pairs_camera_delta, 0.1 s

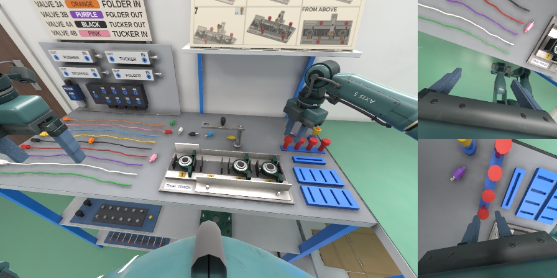R 298 -12 524, 0 76 65, 39 60 -70, 34. L -325 34 299, 0 75 66, 100 0 0, 110. Base. Head 0 41. Camera 411, 0 -75 -66

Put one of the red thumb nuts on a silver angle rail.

R: position x=-3 y=-5 z=+8 rotation rx=+0.5 ry=-1.3 rz=-1.1 | L: position x=+0 y=+0 z=+0 rotation rx=+0.1 ry=+0.0 rz=+0.0 | base forward=+0 left=+0 turn_left=+0.0
